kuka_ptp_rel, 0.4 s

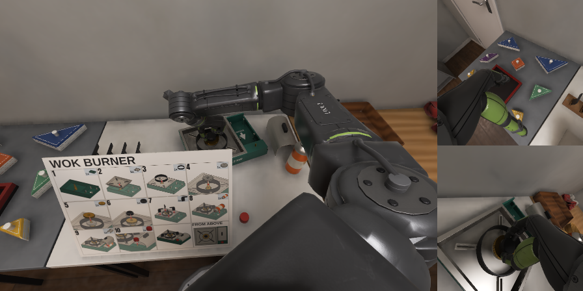R joints 74 43 -90 97 52 -108 137, 488 -299 91, 0 0 -100, 11 -99 0, 28, tips 14 25 124, 24 68 125, 6 69 126, -10 43 56, -22 42 51. L joints 74 41 -35 72 55 -98 52, 616 331 320, -4 -41 -91, -84 -48 25, 96, tips 15 12 123, 21 -106 124, 4 -106 125, -13 -107 122, -28 -104 102. Torso joints 471. Base. Head -36 51. Camera 89 -44 614, 51 -37 -78, -59 -81 0

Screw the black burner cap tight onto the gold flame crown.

R: PTP_REL {A1 -0.05, A2 -0.23, A3 0.08, A4 -0.36, A5 0.28, A6 -0.34, A7 0.31}
R: GRIP(14.7)
R: SET_thumb({thumb_x -1.4, thumb_y -24.0, thumb_z 9.1})
R: SET_index({index_x 1.5, index_y 11.2, index_z 3.6})
R: SET_middle({middle_x 0.2, middle_y 13.6, middle_z 6.1})
L: PTP_REL {A1 0.01, A2 -0.02, A3 -0.01, A4 -0.09, A5 -0.01, A6 0.04, A7 -0.05}
SET_base({forward 0.0, left -0.1, turn_left -0.04})
